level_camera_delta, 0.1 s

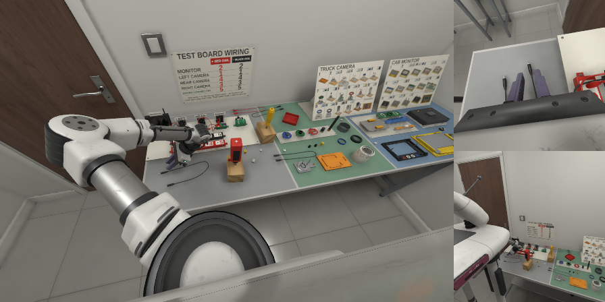R -262 596 384, -71 67 -22, -29 0 96, 22. Base. Head -11 52. Camera 654, 0 79 61, 100 0 0

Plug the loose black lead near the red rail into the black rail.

R497503499500499500500 E500500
